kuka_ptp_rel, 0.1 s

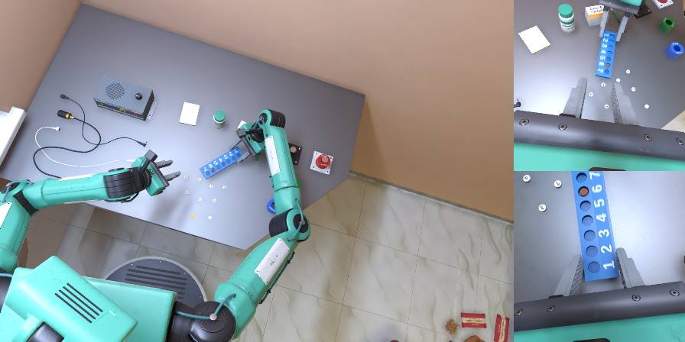R joints 57 31 -59 55 -88 97 -116, 656 -250 32, -36 44 -82, 73 69 5, 45. L joints 41 19 -57 126 -152 83 31, 504 -58 204, 52 -52 -68, -71 -71 0, 33. Torso joints 778. Camera 166 -209 1413, 30 -9 -95, 15 -98 14

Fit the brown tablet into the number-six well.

R: PTP_REL {A1 -0.16, A2 -0.17, A3 -0.09, A4 -0.38, A5 -0.10, A6 -0.25, A7 -0.32}
R: GRIP(35.4)
